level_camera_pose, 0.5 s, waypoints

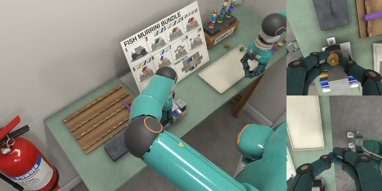R 416 760 638, 0 100 0, 61 0 -79, 0, tips 0 -3 145, 12 5 146, -12 5 146. L 72 860 502, 0 100 0, -38 0 92, 16, tips 0 17 145, 12 -18 147, -12 -14 146. Base. Camera 933, 0 82 57, 100 0 0
R604690409500600500561500421000t500500500i500500500m500500500 L518715376500600500462500592016t500500500i500500500m500500500 B500500500

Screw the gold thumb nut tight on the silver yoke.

Rt500502500i500499499m500499500 L518715376500600500462500593025t500505500i500497500m500493500
